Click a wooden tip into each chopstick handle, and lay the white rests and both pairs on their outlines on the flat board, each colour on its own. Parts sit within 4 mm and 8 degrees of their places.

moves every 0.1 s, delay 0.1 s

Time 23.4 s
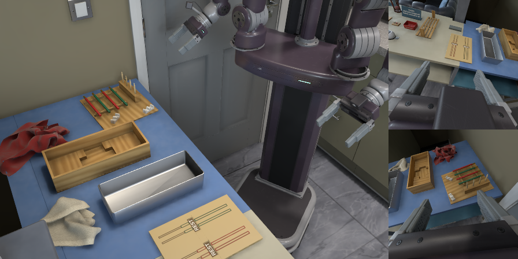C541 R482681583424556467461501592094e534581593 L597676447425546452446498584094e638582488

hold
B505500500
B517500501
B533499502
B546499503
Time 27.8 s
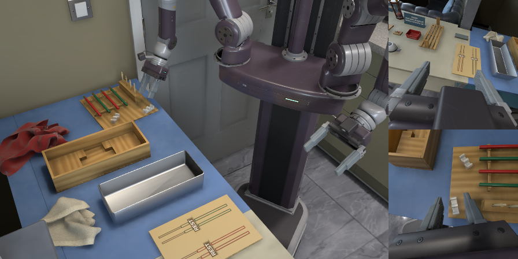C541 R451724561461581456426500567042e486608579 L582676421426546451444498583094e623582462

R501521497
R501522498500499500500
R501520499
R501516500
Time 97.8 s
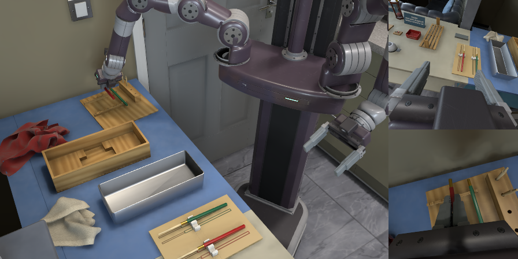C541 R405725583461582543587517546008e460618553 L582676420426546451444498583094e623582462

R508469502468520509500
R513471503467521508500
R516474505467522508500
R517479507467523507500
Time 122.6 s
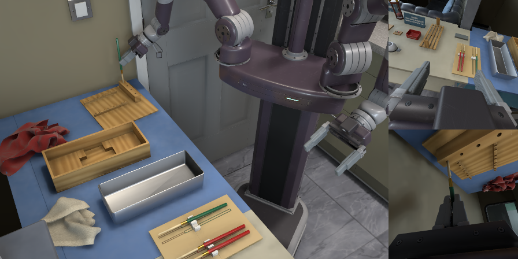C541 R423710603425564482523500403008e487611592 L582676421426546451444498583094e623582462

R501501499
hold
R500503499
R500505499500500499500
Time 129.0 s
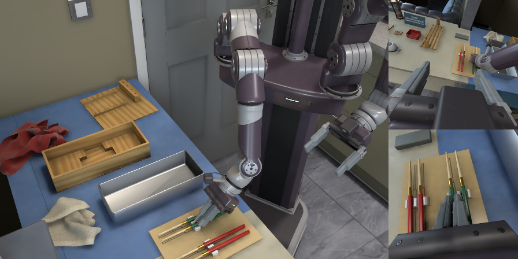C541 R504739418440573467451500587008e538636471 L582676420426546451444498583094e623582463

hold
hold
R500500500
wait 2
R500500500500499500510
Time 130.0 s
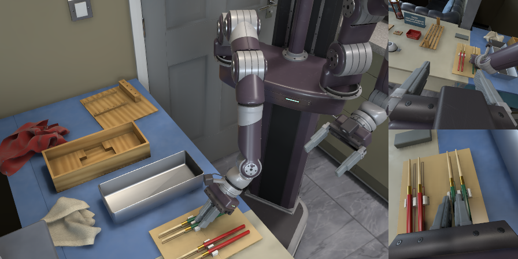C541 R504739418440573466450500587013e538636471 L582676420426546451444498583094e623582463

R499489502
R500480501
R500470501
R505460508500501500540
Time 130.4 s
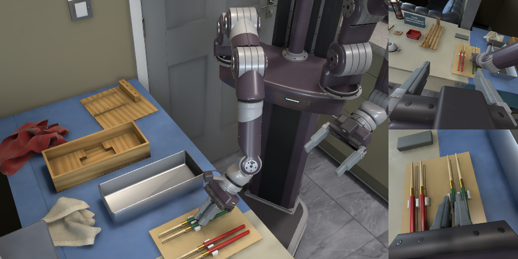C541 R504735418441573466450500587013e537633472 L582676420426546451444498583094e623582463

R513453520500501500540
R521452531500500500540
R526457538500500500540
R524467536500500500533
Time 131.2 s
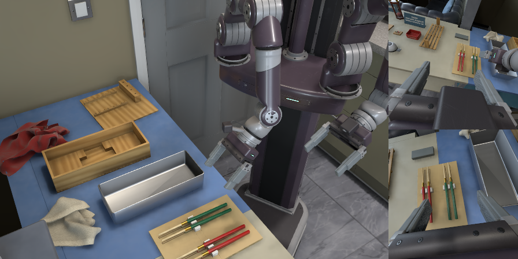C541 R517707436441573466451501587094e546603486 L582676420426546451444498583094e623582463

hold
hold
hold
hold
R499500503e501499498
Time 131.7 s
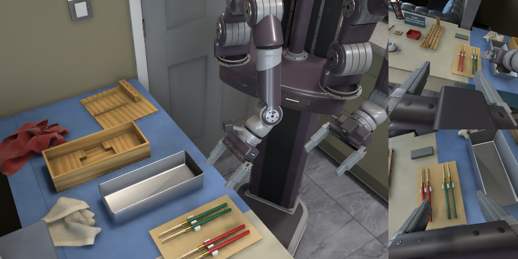C541 R517707436441573467451500587094e546603486 L582676420426546451444498583094e623582463

Re501499498
hold
R500499502
hold
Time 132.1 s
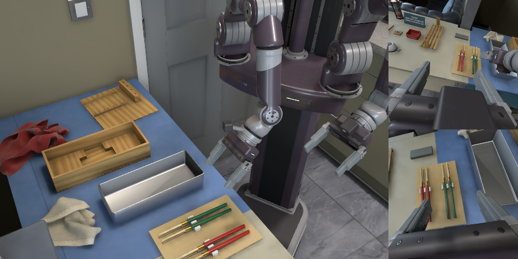C541 R517707437441573467451500587094e546602486 L582677420426546451444498583094e623582462

hold
hold
hold
hold
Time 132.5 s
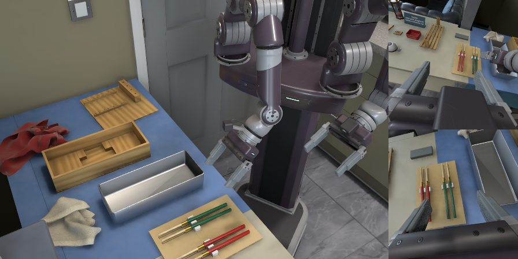C541 R517707437441573467451500587094e546602486 L582676420426546451444498583094e623582462

hold
hold
hold
hold
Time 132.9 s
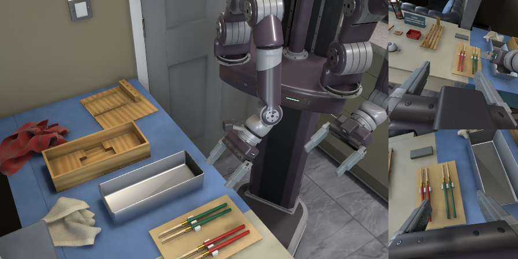C541 R517707437441573467451500587094e546602486 L582676420426546451444498583094e623582462

done
